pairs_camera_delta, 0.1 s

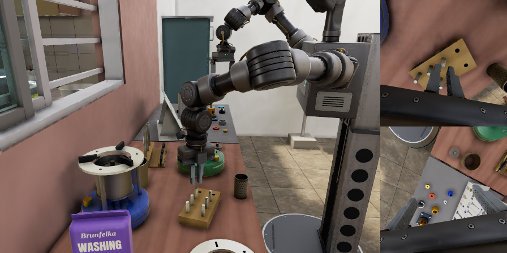R 163 -256 1378, 0 95 32, -80 19 -57, 110. L 19 175 888, 0 95 32, 91 -13 39, 14. Base. Camera 542, 0 -95 -31

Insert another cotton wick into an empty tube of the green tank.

R: position x=+0 y=+0 z=+0 | L: position x=+1 y=+3 z=+1 rotation rx=-0.1 ry=+0.0 rz=+0.1
